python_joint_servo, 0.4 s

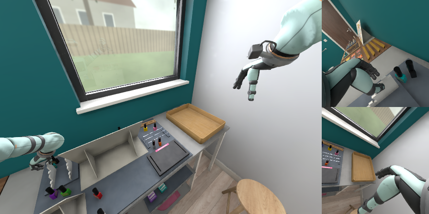R joints 118 73 -75 99 -120 103 -158, 495 -199 558, 0 0 -100, 100 0 0, 81, tips 13 -10 103, 18 89 104, 3 90 105. L joints 64 80 -107 59 103 -76 164, 364 714 120, 15 15 -98, 70 -71 -1, 21, tips 13 -23 104, 18 -57 106, 3 -57 106. Torso joints 303. Base. Head 9 27. Camera 120 16 697, 85 14 -51, 16 -99 -1
right.servo_j([2.056, 1.271, -1.315, 1.732, -2.098, 1.793, -2.763])
right.gripper.move(0.081)
right.move_thumb(0.013, -0.010, 0.103)
right.move_index(0.018, 0.089, 0.104)
right.move_middle(0.003, 0.090, 0.105)
left.servo_j([1.115, 1.402, -1.862, 1.032, 1.791, -1.329, 2.859])
left.gripper.move(0.021)
left.move_thumb(0.013, -0.023, 0.104)
left.move_index(0.018, -0.057, 0.106)
left.move_middle(0.003, -0.057, 0.106)
torso.move(0.303)
base.move(0.000, 0.000, 0.000)
head.move(0.162, 0.464)

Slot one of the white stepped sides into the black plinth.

right.servo_j([2.056, 1.271, -1.315, 1.733, -2.098, 1.794, -2.763])
left.servo_j([1.014, 1.281, -1.845, 0.885, 1.800, -1.250, 2.828])
left.gripper.move(0.022)
left.move_thumb(0.013, -0.022, 0.104)
left.move_middle(0.004, -0.057, 0.106)
